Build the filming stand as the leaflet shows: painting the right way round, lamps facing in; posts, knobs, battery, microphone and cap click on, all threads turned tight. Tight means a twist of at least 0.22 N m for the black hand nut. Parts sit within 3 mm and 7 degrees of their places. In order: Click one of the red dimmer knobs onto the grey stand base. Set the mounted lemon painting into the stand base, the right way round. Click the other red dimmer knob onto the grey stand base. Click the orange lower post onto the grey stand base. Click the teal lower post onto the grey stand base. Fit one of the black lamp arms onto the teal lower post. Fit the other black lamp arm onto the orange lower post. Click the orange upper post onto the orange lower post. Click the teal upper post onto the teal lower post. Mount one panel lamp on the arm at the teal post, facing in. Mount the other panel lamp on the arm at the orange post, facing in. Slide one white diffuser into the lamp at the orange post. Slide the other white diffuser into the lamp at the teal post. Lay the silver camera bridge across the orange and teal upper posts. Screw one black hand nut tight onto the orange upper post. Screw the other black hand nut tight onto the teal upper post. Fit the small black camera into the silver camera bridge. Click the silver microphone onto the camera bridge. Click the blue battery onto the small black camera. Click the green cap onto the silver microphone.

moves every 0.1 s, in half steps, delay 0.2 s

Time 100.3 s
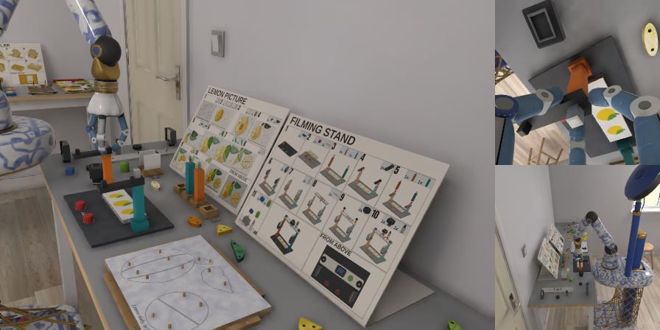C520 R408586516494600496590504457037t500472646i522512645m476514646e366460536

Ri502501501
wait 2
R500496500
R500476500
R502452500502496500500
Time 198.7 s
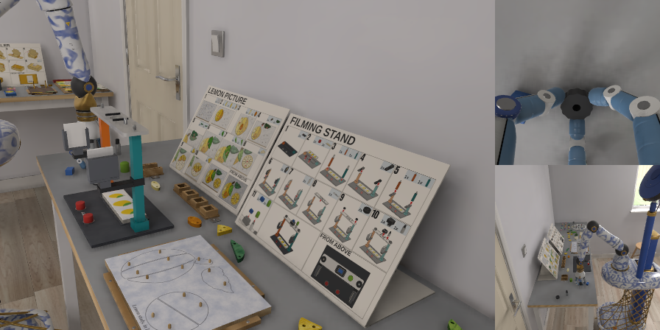C520 R381613559500600500600500496029t500477646i519511646m481510646e360475540

R520400460500504502500i488492494m513494494
R525388451500504500500
R526382447500506500500
R528380447500506502500
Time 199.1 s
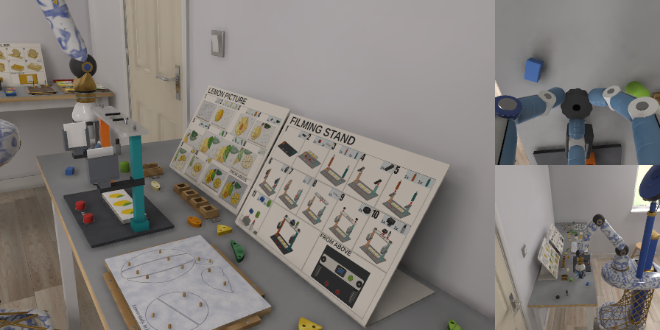C520 R384593551500600500600500494028t500477646i519511646m481510646e350462526

R530382444498506502500
R532384442498504502500
R532386442498504502500
R537390436498504500500
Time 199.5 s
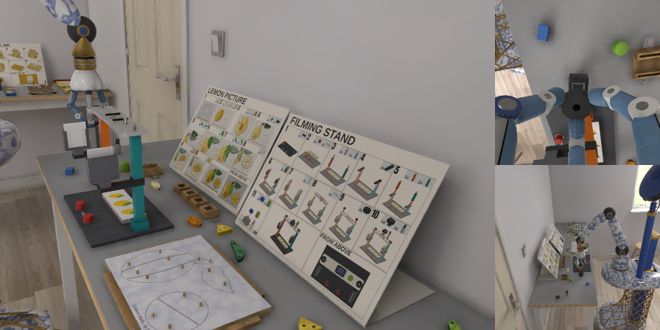C520 R391568540500600500599500490028t500477646i519511646m481510646e336453513

R543400429500504500500
R556426419
R563456417
R555488434
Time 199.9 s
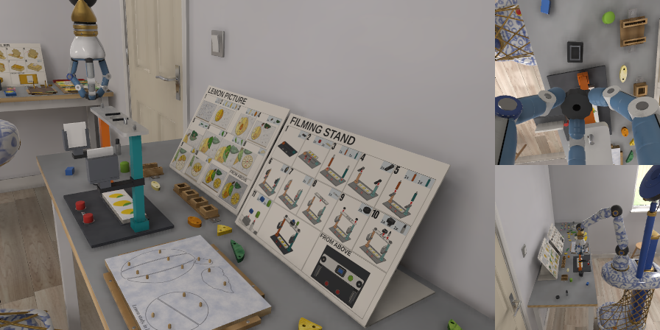C520 R400548525501600501599500487028t500477646i519511646m481510646e329450508

R537508456
R518512480
hold
hold
